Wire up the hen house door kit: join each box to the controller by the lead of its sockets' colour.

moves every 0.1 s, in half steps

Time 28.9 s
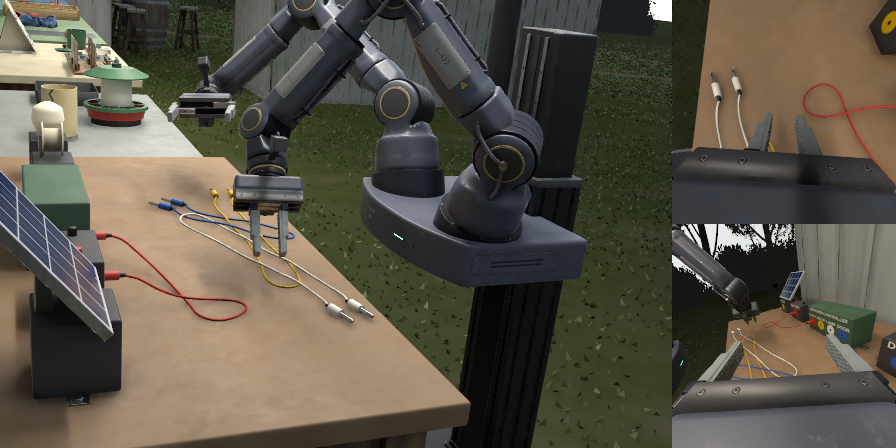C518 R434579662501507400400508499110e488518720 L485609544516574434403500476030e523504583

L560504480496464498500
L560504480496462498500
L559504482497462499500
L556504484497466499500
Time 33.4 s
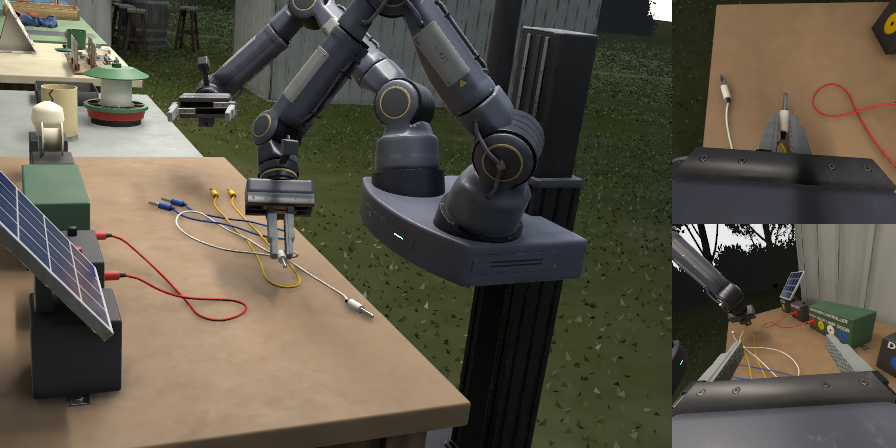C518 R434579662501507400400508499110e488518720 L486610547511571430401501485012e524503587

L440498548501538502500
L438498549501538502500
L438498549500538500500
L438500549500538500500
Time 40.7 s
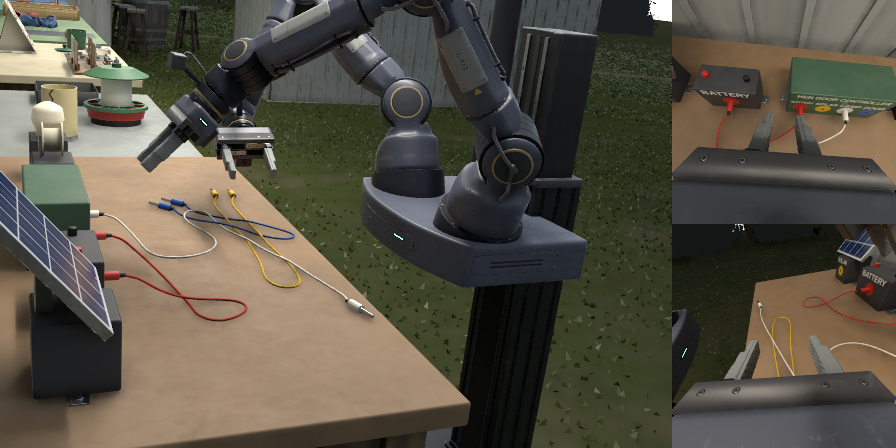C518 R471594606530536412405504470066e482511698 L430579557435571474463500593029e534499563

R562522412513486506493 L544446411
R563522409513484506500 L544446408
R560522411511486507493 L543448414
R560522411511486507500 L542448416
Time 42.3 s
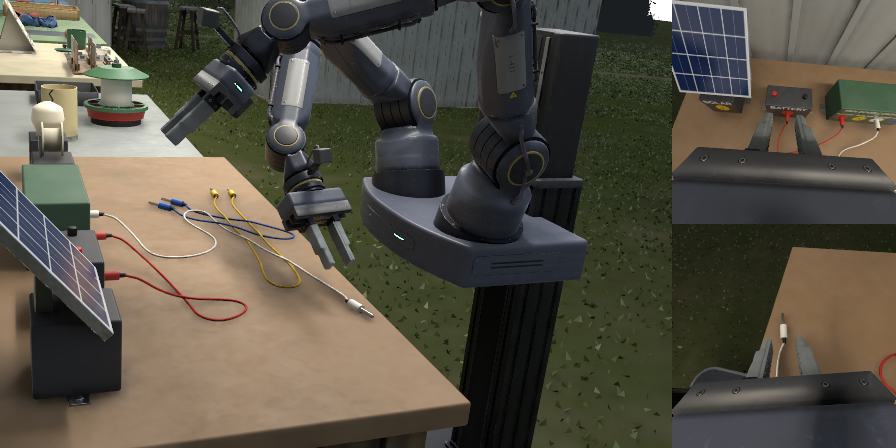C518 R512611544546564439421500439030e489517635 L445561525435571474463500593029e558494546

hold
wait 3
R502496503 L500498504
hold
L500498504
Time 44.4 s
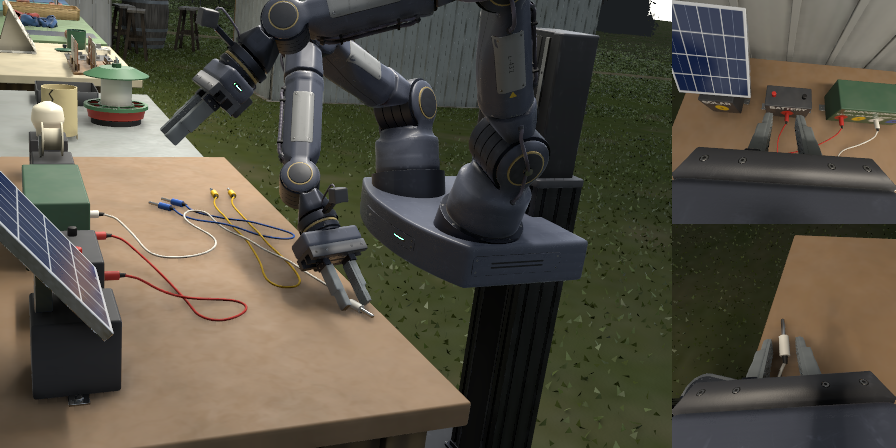C518 R519624535546564439420500439030e489529625 L445561525435571474463500593029e557494546

hold
hold
hold
hold
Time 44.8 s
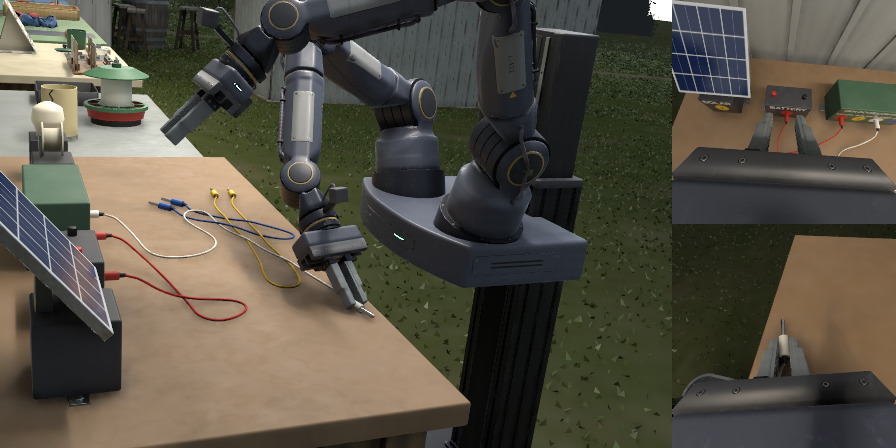C518 R519623535546564439420500439013e489529625 L445561525435571474463500593029e557494546

hold
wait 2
R501472502
R499446505
R486434520500506500500
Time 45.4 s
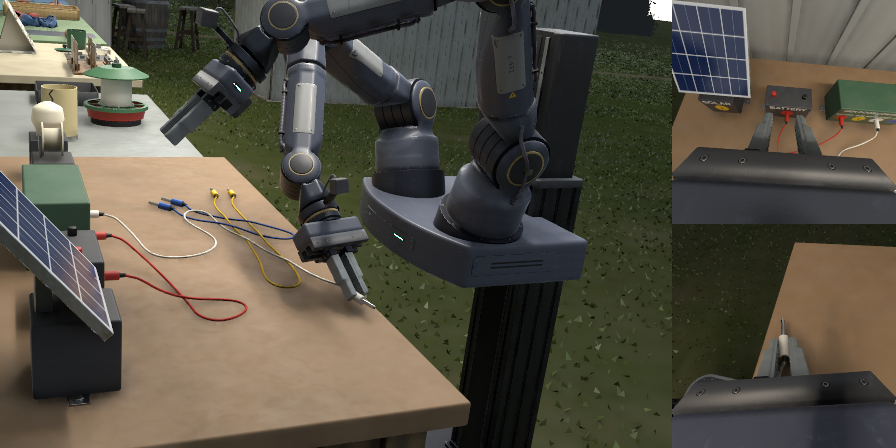C518 R519618535546564439420500439012e491524626 L445561525435571474463500593029e557494546

R469438538500512500500
R450458561500518500500
R437484575500524500500
R432498582500526500500
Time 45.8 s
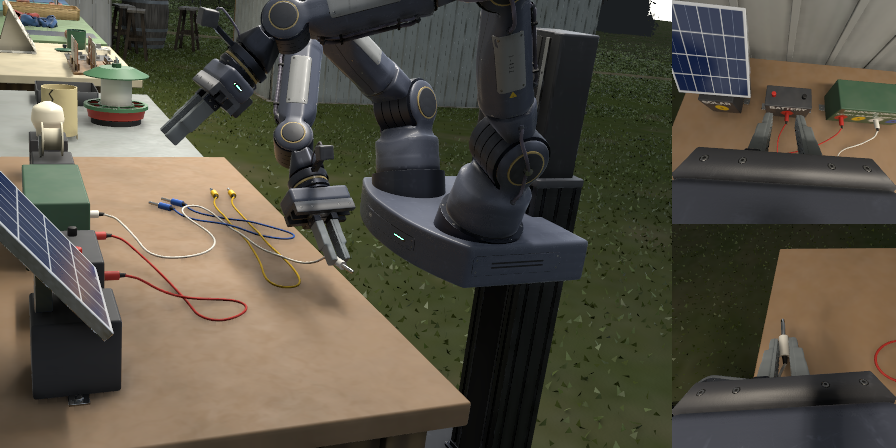C518 R509609547538564434413500451012e487515640 L445561525435571474463500593029e557494546

R430500583500526500500
R429500586500528500500
R429498586500528500500
R429498586500528500500
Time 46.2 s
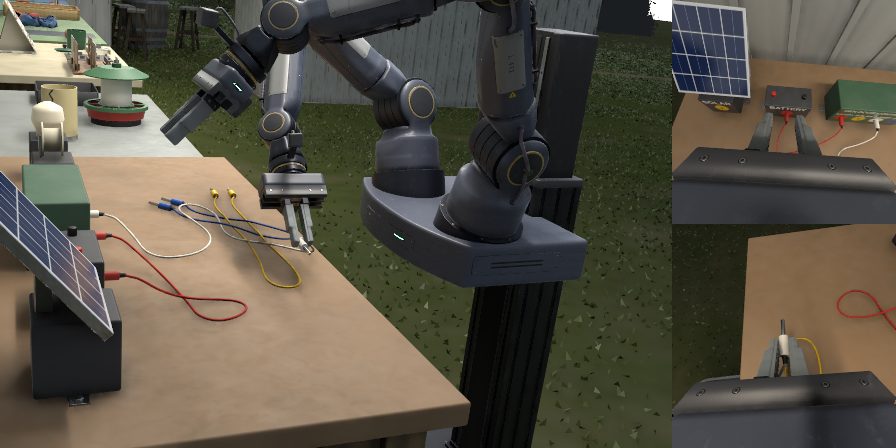C518 R494609564523564427405500469012e478515661 L445561525435571474463500593029e557494546

R428498584500528500500
R430500583500526500500
R431500585500526500500
R432498582500526500500
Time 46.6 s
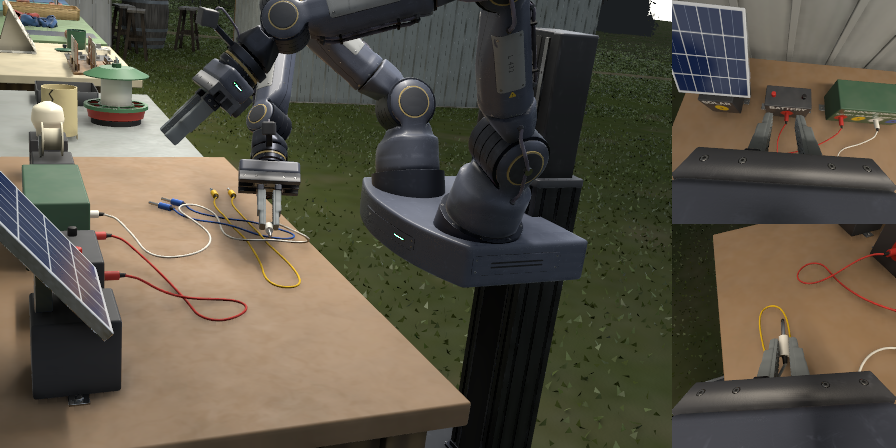C518 R478609582509564424401500489012e475516683 L445561525435571474463500593029e557494546

R429498586500528500500
R429500586500528500500
R430500583500528500500
R430498583501528502500
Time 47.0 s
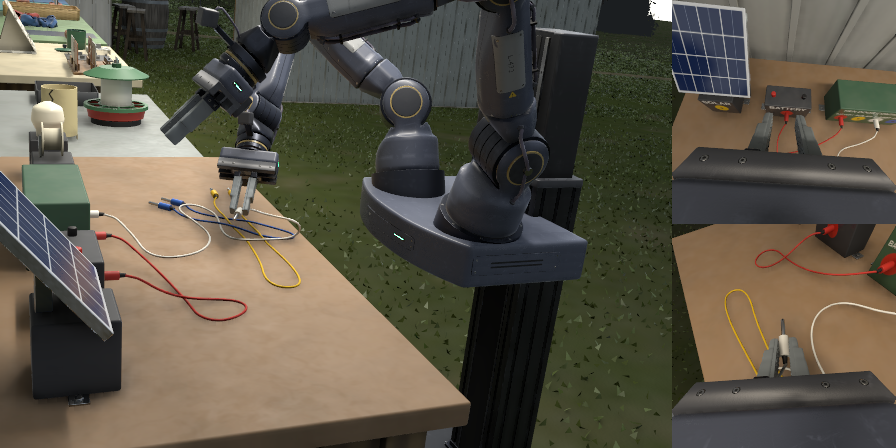C518 R462609601492564424401500510012e479517700 L445561525435571474463500593029e557494546

R432498582500526500500
R429498586500528500500
R429498586498528501500
R429498586498528501500
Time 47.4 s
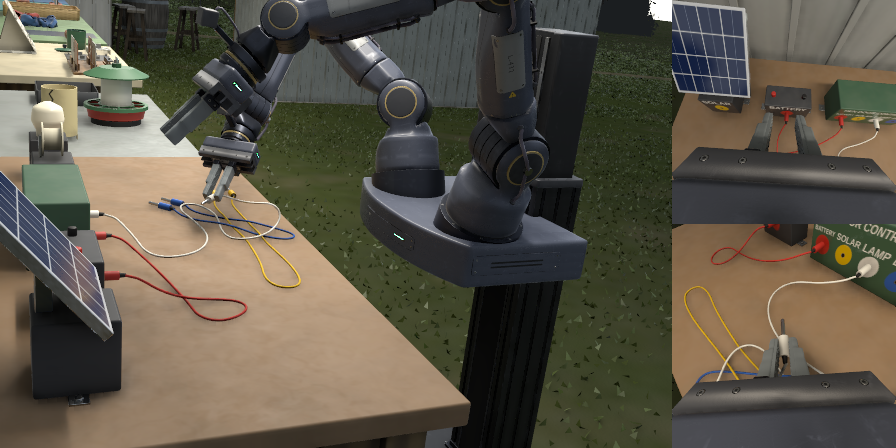C518 R447609619477564427405500530012e485515711 L445561525435571474463500593029e557494546

R431500585501526502500
R430500588503528501500
R430498588500528500500
R431496585500526500500
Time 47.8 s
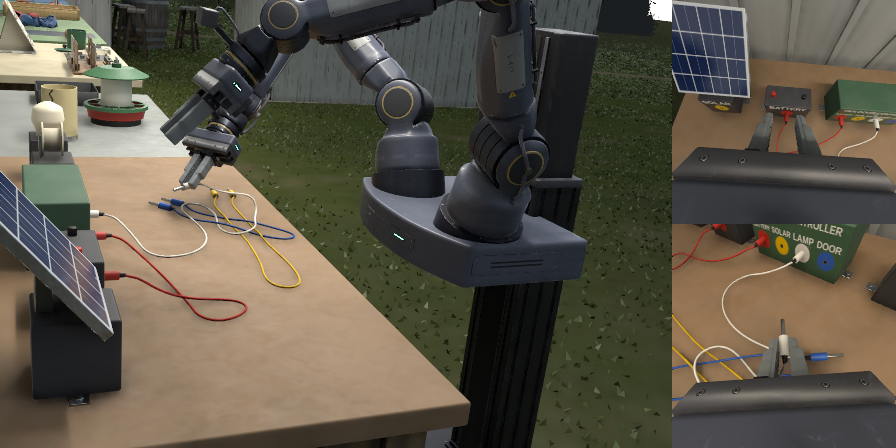C518 R432609638463564433413500548012e489513716 L445561525435571474463500593029e557494546

R429498589500528500500
R430498588501528502500
R430498591501528502500
R430498588500528500500
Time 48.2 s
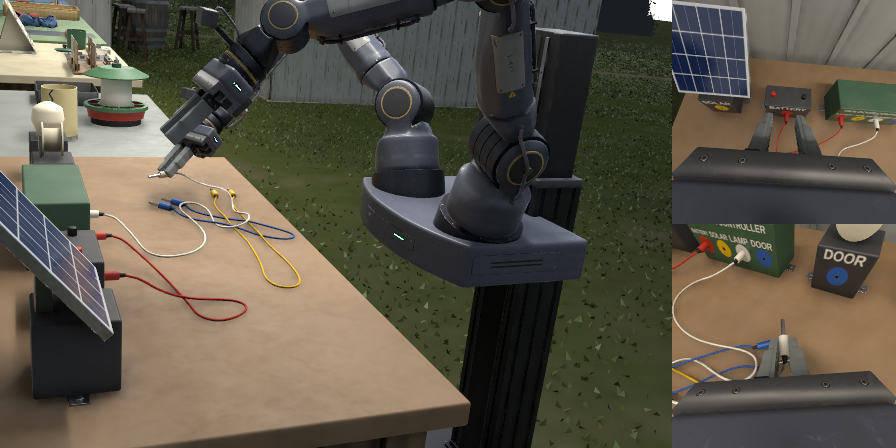C518 R416609657450564442424500565012e491513717 L445561525435571474463501593029e557494546

R430498588500528500500
R432498587500528500500
R433496589501528502500
R433496589501528502500
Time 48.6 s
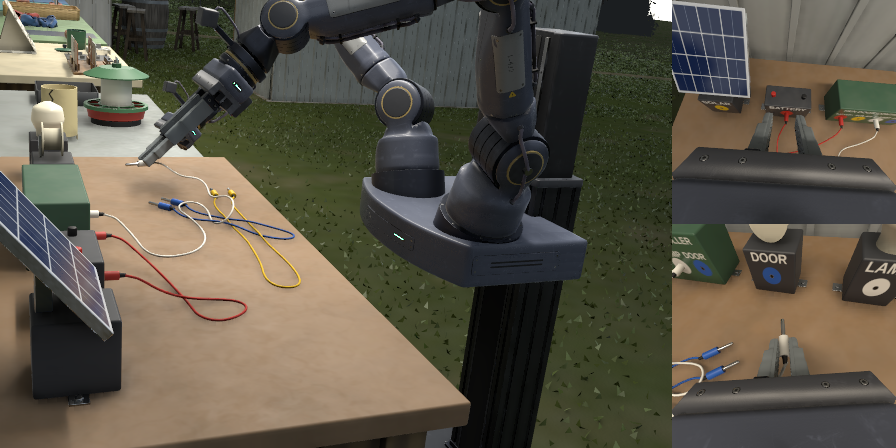C518 R401609676439564453439500579012e489514717 L445561525435571474463501593029e557494546

R435498588500528500500
R432498587500528500500
R433500580501526502500
R431508560501522502500
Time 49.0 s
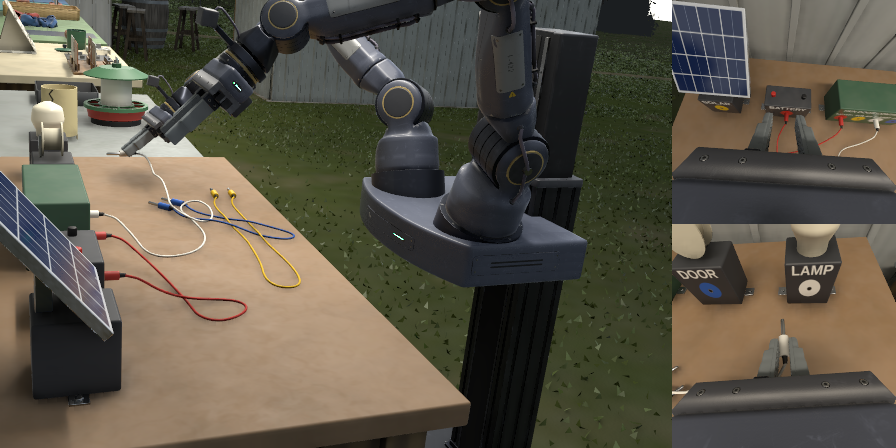C518 R386609694431564466456500590012e484518714 L445561525435571474463501593029e557494546

R428516536501516502500
R443520509500508500500
R459518496500504500500
R479508491
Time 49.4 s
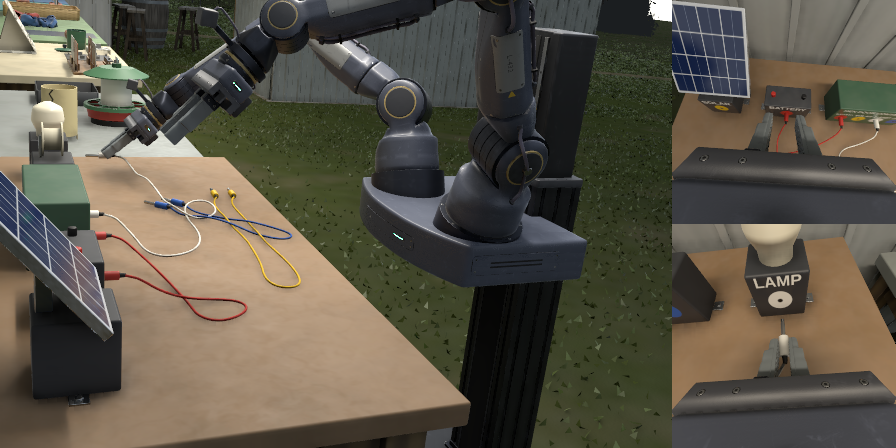C518 R373614698429564471463500593012e476526709 L444561525435571474463501593029e557494546

hold
hold
hold
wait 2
R503498498
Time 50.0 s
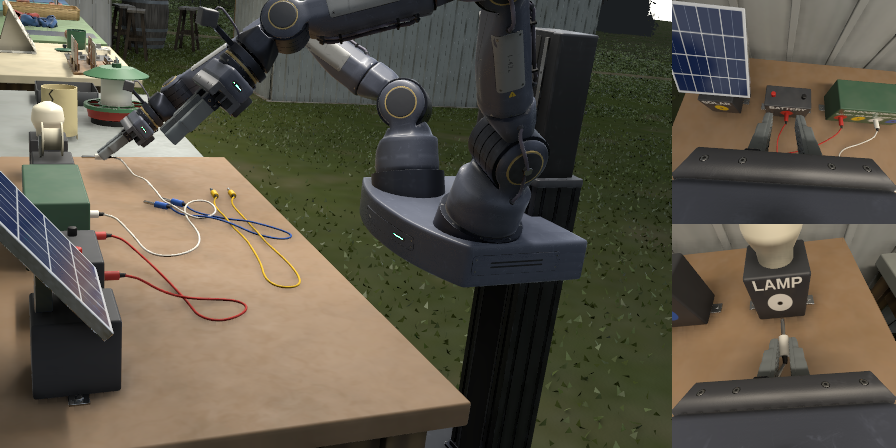C518 R372614698429564472463500593012e475527708 L445561525435571474463501593029e557494546

hold
R503498498
hold
hold
hold
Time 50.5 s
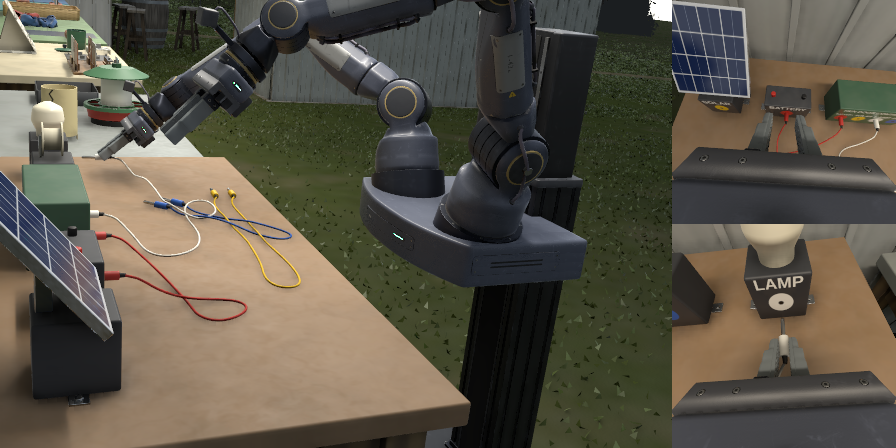C518 R372614697429564472463500593012e475527708 L445561525435571474463501593029e557494546

R484498493502500499500
R466496485
R466496480
R475498489
